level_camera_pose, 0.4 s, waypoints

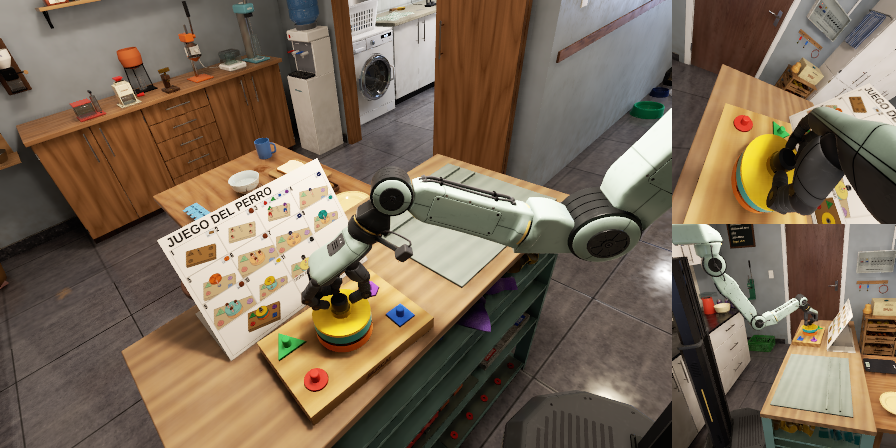R -70 577 506, 0 100 1, -98 0 -18, 22, tips 22 28 129, 23 85 130, 8 53 89, -13 48 80. Base. Camera 1590, -8 59 80, 99 13 0
R482644376500600501402500482022t500500500i500500500m500500500r500500500 B500500500

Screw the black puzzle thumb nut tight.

R482644376500600500428500431022
